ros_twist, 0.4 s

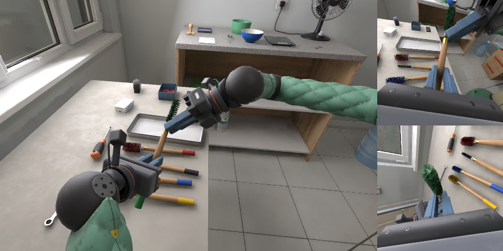R 797 -108 252, 79 24 -57, -39 -51 -76, 11. L 821 -35 199, -17 -89 -42, -98 18 0, 16. Camera 680 309 577, 14 -79 -59, -98 -20 4

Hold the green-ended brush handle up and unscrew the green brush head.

right_twist: {linear: {x: 0.001, y: -0.010, z: -0.014}, angular: {x: -0.22, y: -1.34, z: 1.01}}
right_gripper: {position: 0.000}
left_twist: {linear: {x: 0.000, y: -0.002, z: 0.000}, angular: {x: 0.00, y: 0.00, z: 0.00}}
left_gripper: {position: 0.000}
